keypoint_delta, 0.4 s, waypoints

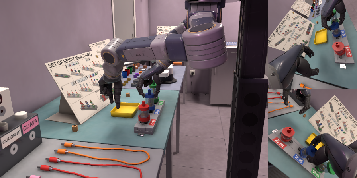R 57 337 1054, 0 100 0, -100 0 7, 38, tips 15 20 124, 23 71 124, 6 73 125, -10 43 56, -22 42 51. L -80 314 893, 0 100 0, 27 0 -96, 52, tips 15 -13 124, 23 -80 125, 6 -80 125, -10 -41 66, -22 -39 59. Base. Camera 447, -1 28 96, 100 4 0

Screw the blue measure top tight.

R499500499506499501497500501t500497500i500503500m500503500r500500500l501499500 L501500500500500495499500504t500500500i500500500m500499500r500500500l501500500 B500500500
